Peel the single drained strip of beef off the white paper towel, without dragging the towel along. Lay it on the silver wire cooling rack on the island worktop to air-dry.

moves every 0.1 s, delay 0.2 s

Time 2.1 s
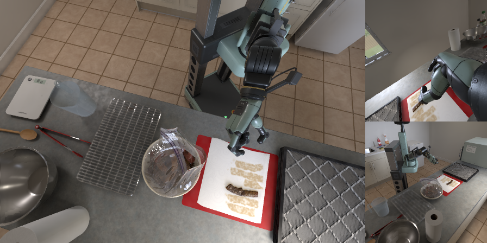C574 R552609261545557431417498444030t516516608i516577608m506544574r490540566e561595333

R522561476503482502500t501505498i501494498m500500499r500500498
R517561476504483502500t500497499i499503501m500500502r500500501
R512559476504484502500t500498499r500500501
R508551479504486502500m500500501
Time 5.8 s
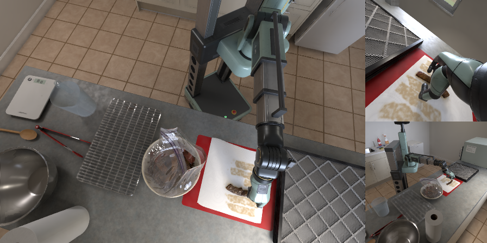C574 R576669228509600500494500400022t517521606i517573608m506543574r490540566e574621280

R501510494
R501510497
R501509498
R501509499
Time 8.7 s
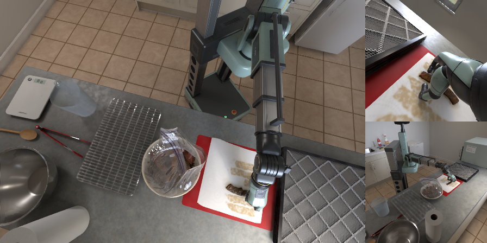C574 R576676224507600500494500400022t517521606i516573608m506543574r490540566e575627277

hold
Ri500500499
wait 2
Rt500503500i500496500
Rt500505500
Ri500496500
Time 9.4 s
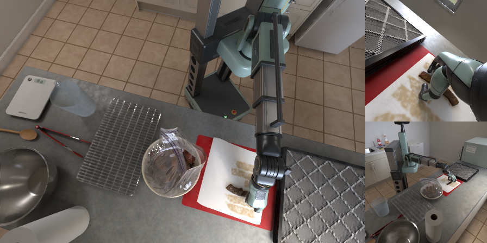C574 R576676223507600500494500400021t517522606i517572607m506543574r490540566e575627276

Ri501495500
hold
Rt501502500i501496500
Rt501502500i500495500
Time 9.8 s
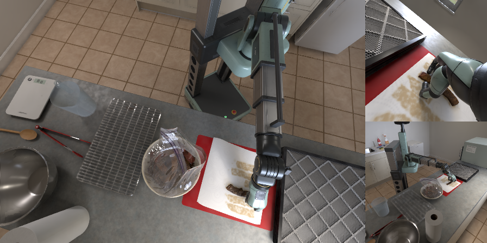C574 R576676223507600500494500400013t517526606i518566607m506543574r490540566e575627276

Rt501503500
Rt500503500i500495500
Rt500504500i501495500
Rt500504500i501495500
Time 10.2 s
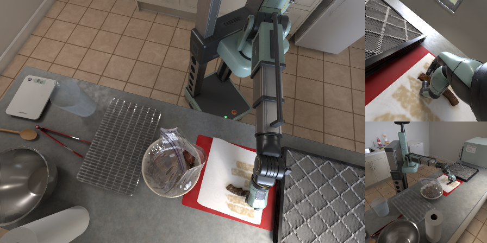C574 R576676223507600500494500400008t518529606i518562608m506543574r490540566e575627276

Rt500504500i501495500
Rt500504500i500495500
Rt500504500i500494500
Rt500504499i500494499
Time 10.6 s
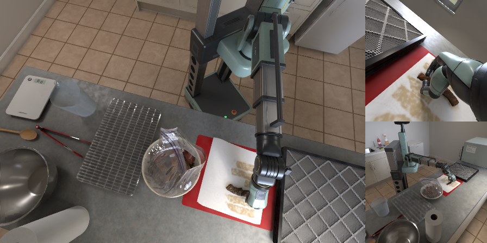C574 R576676223507600500494500400003t517532607i518557609m506543574r490540566e575627276

Rt500500499i500498498
Rt500502498i501497497m500500499r500500499
Ri501497498m500500498r500500498
Rm500500497r500500497
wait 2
R499493500499500493500m500500499
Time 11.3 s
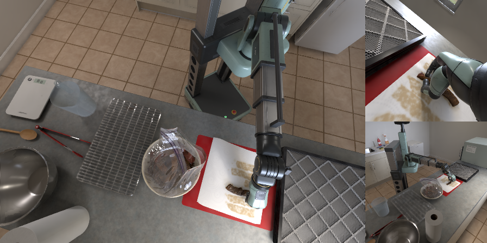C574 R576676223507600500494500400001t518534606i519556608m506543571r490540563e575627276

R497485500499500486500r500501499
R494478500498500481500
R493474500498501479500
R492473500498504479500
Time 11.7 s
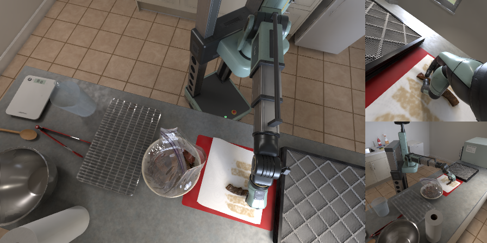C574 R576672223519598499494500400000t518534606i519555608m506543570r490541562e570625276

R490473500497508479500
R489472501497511480500i500497499
R487471501496512480500
R486469502496512480500
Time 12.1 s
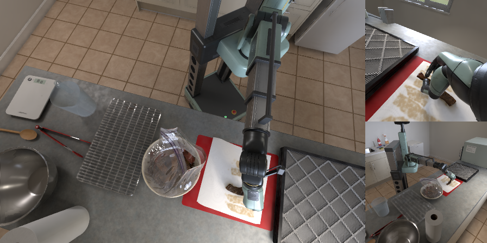C574 R574663223541591494487499401000t518534606i519555608m506543570r490541562e560621278

R485467501496512481500t500502500
R483462502495514483500
R482457502495515484500
R480454502494517485500t500502499
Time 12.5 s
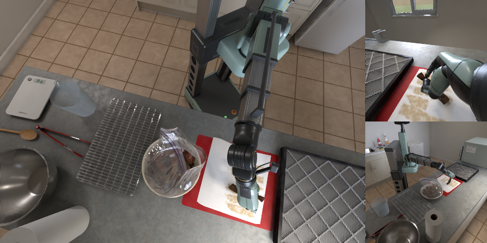C574 R569652223559579483473500404000t518534607i519555609m506543570r490541562e553617283

R480453502494516486500
R483460502495514489500
R488469501496510492500
R494482500498506495500
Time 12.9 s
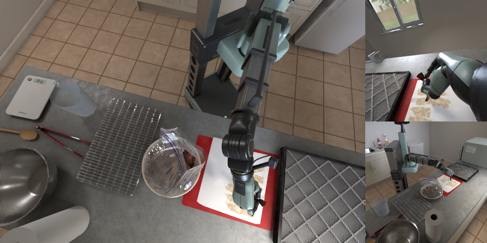C574 R563636224566568467455500410000t518534607i519555608m506543570r490541562e549609289

hold
R499497500
R500499500
hold
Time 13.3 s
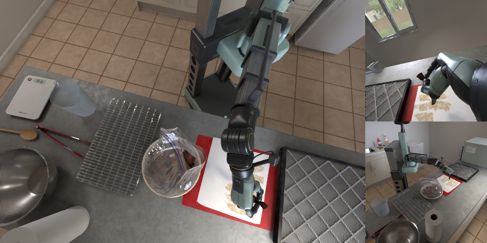C574 R561631223567564462451500413000t518534607i519555608m506543570r490541562e549607290

hold
hold
hold
hold
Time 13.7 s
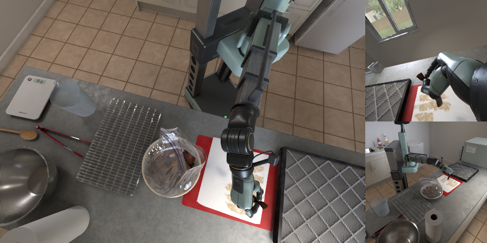C574 R561631224567564462451500413000t518534607i519554608m506543570r490541562e548607290

R501499499
hold
hold
hold
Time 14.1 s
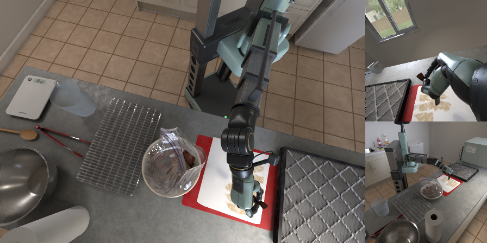C574 R561631223567564462451500413000t518534607i519554608m506543570r490541562e549607290

R501500500
hold
hold
hold
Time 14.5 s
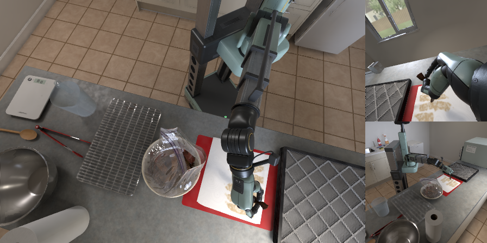C574 R561631223567564462451500413000t518534607i519554608m506543570r490541562e549607290

hold
hold
hold
hold
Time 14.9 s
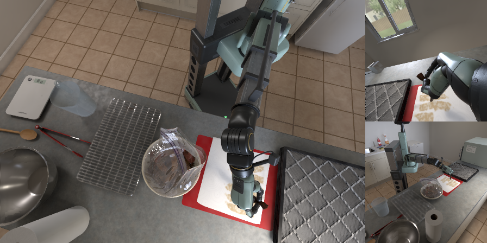C574 R561631223567564462451500413000t518534607i519554608m506543570r490541562e549607290

hold
hold
hold
hold
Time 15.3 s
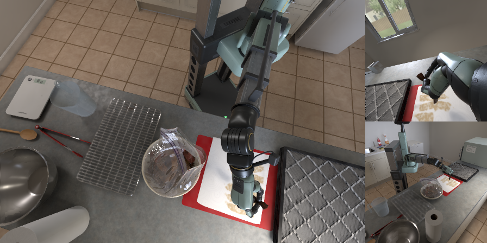C574 R561631223567564462451500413000t518534607i519554608m506543570r490541562e549607290

hold
hold
hold
hold
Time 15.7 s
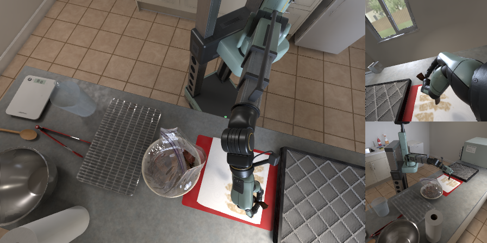C574 R561631223567564462451500413000t518534607i519554608m506543570r490541562e549607290

hold
hold
hold
hold
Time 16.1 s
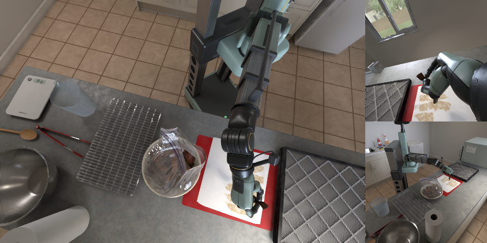C574 R561631223567564462451500413000t518534607i519554608m506543570r490541562e549607290

hold
hold
hold
hold
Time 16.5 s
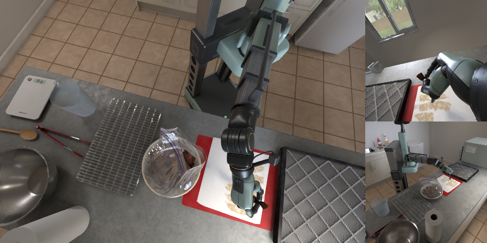C574 R561631223567564462451500413000t518534607i519554608m506543570r490541562e549607290

hold
hold
hold
R495490505500502500500
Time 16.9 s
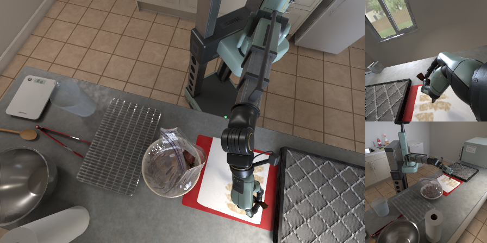C574 R561631223567564462451500413000t518534607i519554608m506543570r490541562e549607290

R488479511499504499500
R478465520499507499500
R471456526498509498500
R468449529498511498500
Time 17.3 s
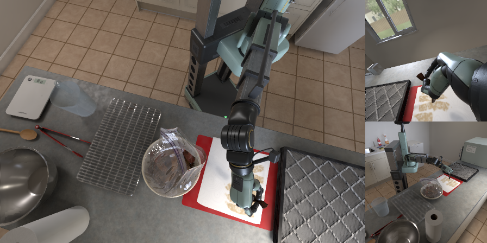C574 R558626226566563459447500415000t518534607i519554608m506543570r490541562e547603294

R466447531498511498500
R465447532498511498500
R462448532498511498500
R459452533498511498500
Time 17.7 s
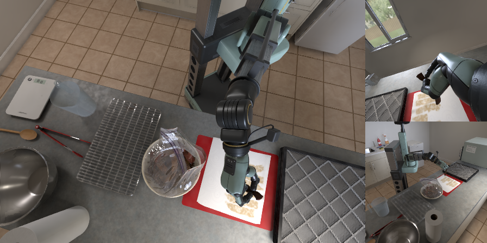C574 R546609236562561450437500422000t518534607i519554608m506543570r490541562e542590305

R457456534498512498500
R453462536499512498500
R450468537499513498500
R446474538499513499500
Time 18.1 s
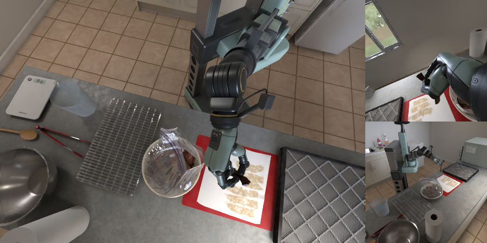C574 R531594247556558441427500431000t518534607i519554608m506543570r490541562e535578316

R444480537499514500500
R442486537500515500500
R441492537500515500500
R441497536500514500500
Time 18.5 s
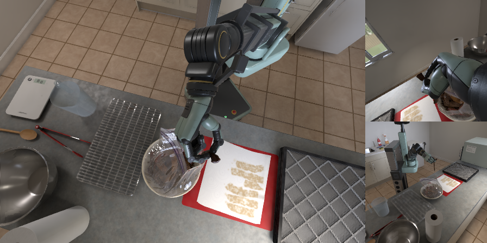C574 R512586259546557432417500444000t518534607i519554608m506543570r490541562e525572327

R440502536500514501500
R440507534501514500500
R440511533501514500500
R440516531500514500500
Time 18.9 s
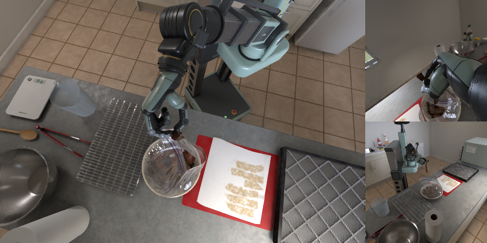C574 R491586271535557426409500458000t518534607i519554608m506543570r490541562e514572336

R441521529500514501500
R442527527501515501500
R444532524502516501500
R446538521503516500500
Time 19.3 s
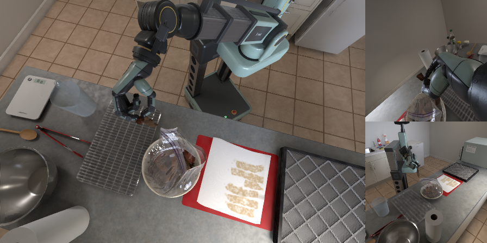C574 R470593281523557421404500473000t518534607i519554608m506543570r490541562e503577343

R449542518503516500500
R451546516503516500500
R454549513503516501500
R456552511503516501500
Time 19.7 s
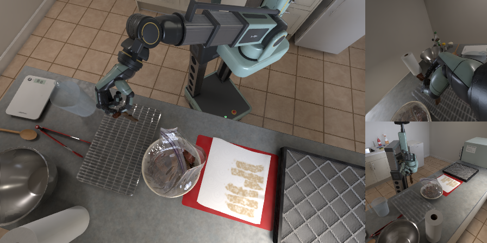C574 R451606288509559420400501490000t518534607i519554608m506543570r490541562e495587345

R457554509504515501500
R458555508504515500500
R458555508503515500500
R461553506503515500500
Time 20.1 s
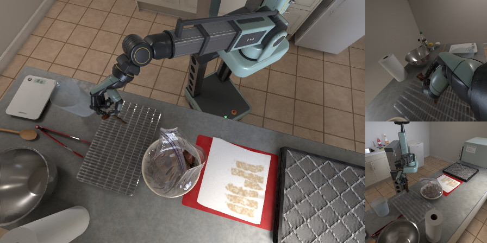C574 R435624292495562422400501507000t518534607i519554608m506543570r490541562e487601343

R465550503504514500500
R473545494508510499500
R480541484512506498500
R486537475515502497500
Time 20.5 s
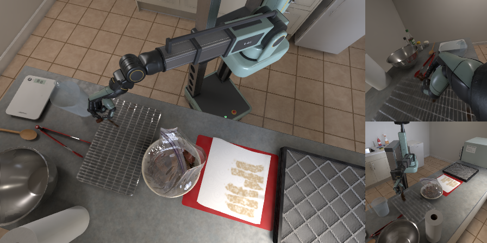C574 R422641293483565426403501523000t517534607i519554608m506543570r490541562e480614339

R490534471517501496500
R492532470517500496500
R494529470517500496500
R494527471516500496500
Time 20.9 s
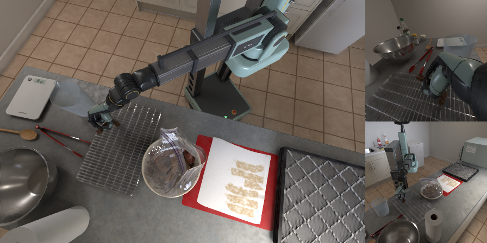C574 R418654285485578439403500525000t517534607i519554608m506543570r490541562e474619326

R494526472515500496500
R494523474514500496500
R495520476512500497500
R496516479510500498500
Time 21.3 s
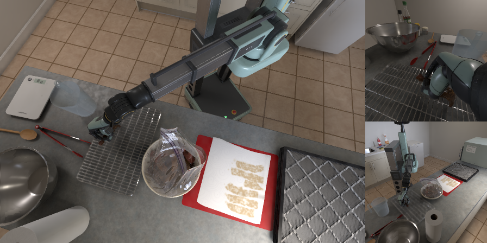C574 R416664277489588454403500525000t517534607i519554608m506543570r490541562e470622311

R497514480508500498500
R497513482507500498500
R497511484506500498500
R498507489505500499500
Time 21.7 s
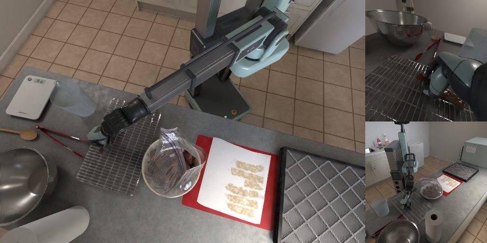C574 R414669270491593463403500525000t517534607i519554608m506543570r490541562e466625301

hold
hold
R501499499i500497499
hold
